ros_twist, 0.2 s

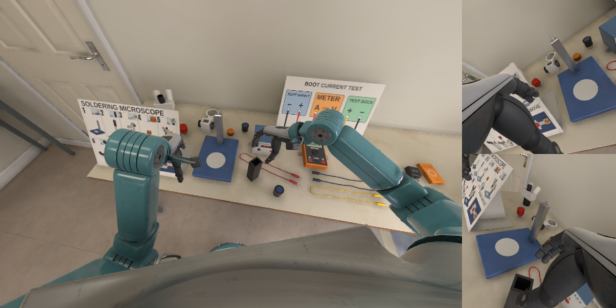R 424 -172 194, -12 34 -93, 96 30 -1, 65, tips 15 7 124, 21 86 126, 4 87 125. L 398 99 243, 0 0 -100, -100 0 0, 96, tips 15 12 123, 21 -106 124, 4 -106 125. Base. Camera 121 -12 646, 56 -9 -82, -16 -99 0

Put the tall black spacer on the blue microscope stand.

right_twist: {linear: {x: -0.002, y: 0.035, z: -0.062}, angular: {x: 0.69, y: 0.26, z: 0.59}}
right_gripper: {position: 0.053}
right_thumb: {thumb_x: 0.000, thumb_y: 0.022, thumb_z: 0.000}
right_index: {index_x: 0.000, index_y: -0.033, index_z: 0.000}
right_middle: {middle_x: 0.000, middle_y: -0.039, middle_z: 0.000}
left_twist: {linear: {x: 0.000, y: 0.000, z: 0.000}, angular: {x: 0.00, y: 0.00, z: 0.00}}
left_gripper: {position: 0.096}
left_thumb: {thumb_x: 0.000, thumb_y: 0.000, thumb_z: 0.000}
left_index: {index_x: 0.000, index_y: 0.000, index_z: 0.000}
left_middle: {middle_x: 0.000, middle_y: 0.000, middle_z: 0.000}
cmd_vel: {linear: {x: 0.000, y: 0.000}, angular: {z: 0.00}}
